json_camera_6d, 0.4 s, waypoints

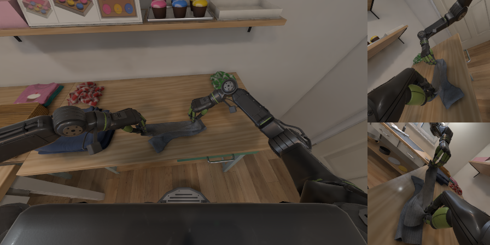R 56 -17 635, -24 60 76, -95 1 -31, 0, tips 15 38 125, 22 52 126, 5 52 126, -12 47 122, -28 48 110. L -171 32 503, 19 45 87, -80 59 -13, 0, tips 15 -42 125, 22 -52 126, 2 -50 127, -13 -47 122, -27 -49 109. Base. Head 0 54. Camera 1420, 0 -58 -81
{"right": {"position": [0.056, -0.017, 0.635], "rotation": [0.196, 0.798, -0.571, -0.950, 0.010, -0.312], "gripper": 0.000, "thumb": [0.015, 0.038, 0.125], "index": [0.022, 0.052, 0.126], "middle": [0.005, 0.052, 0.126], "ring": [-0.012, 0.047, 0.122], "little": [-0.028, 0.048, 0.110]}, "left": {"position": [-0.171, 0.032, 0.503], "rotation": [0.576, 0.670, -0.469, -0.795, 0.593, -0.129], "gripper": 0.000, "thumb": [0.015, -0.042, 0.125], "index": [0.022, -0.052, 0.126], "middle": [0.002, -0.050, 0.127], "ring": [-0.013, -0.047, 0.122], "little": [-0.027, -0.049, 0.109]}, "base": [0.000, 0.000, 0.000], "head": [-0.002, 0.949]}

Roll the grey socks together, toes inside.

{"right": {"position": [0.052, -0.007, 0.650], "rotation": [0.213, 0.795, -0.568, -0.936, 0.000, -0.352], "gripper": 0.000, "thumb": [0.020, 0.076, 0.106], "index": [0.018, 0.030, 0.116], "middle": [0.005, 0.041, 0.120], "ring": [-0.012, 0.047, 0.122], "little": [-0.028, 0.048, 0.110]}, "left": {"position": [-0.172, 0.036, 0.507], "rotation": [0.576, 0.669, -0.469, -0.795, 0.593, -0.130], "gripper": 0.000, "thumb": [0.019, -0.077, 0.106], "index": [0.019, -0.031, 0.116], "middle": [0.005, -0.037, 0.119], "ring": [-0.013, -0.046, 0.122], "little": [-0.027, -0.049, 0.109]}, "base": [0.000, 0.000, 0.000], "head": [0.001, 0.948]}
